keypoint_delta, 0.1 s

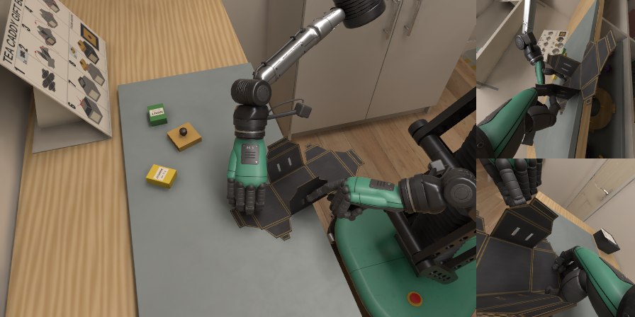R 24 708 478, 0 100 -1, -5 -1 -100, 36, tips 16 21 123, 21 71 124, 4 74 124, -12 73 122, -28 75 109. L 174 672 396, -48 85 -23, 79 31 -53, 0, tips 33 -78 94, 29 -110 122, 5 -40 64, -10 -37 59, -22 -37 55. Base. Camera 742, -1 77 63, 100 2 0

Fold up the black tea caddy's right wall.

R500512501502500508501499491t499495501i500506501m500502501r500500500l500500500 L467498522542519520540524520t500500500i500498499m500500501r500500500l501500499
